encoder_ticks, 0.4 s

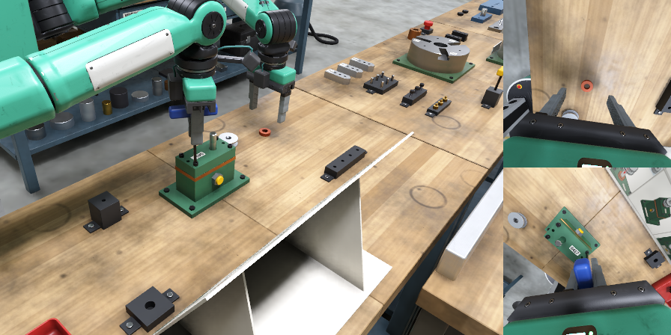R joints 98 2 -81 72 -86 101 -152, 608 96 164, -1 0 -100, 68 -73 0, 17. L joints 116 59 -120 94 102 -81 -73, 604 419 67, 0 0 -100, 97 -23 0, 80. Torso joints 534. Camera 985 -468 580, -34 74 -58, 88 46 7
3158,2068,1130,2863,1075,3201,316,17,3364,2722,678,3116,3210,1126,1215,80,534

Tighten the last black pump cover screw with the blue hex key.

3154,2068,1127,2864,1072,3197,319,0,3364,2722,678,3116,3210,1126,1215,80,534
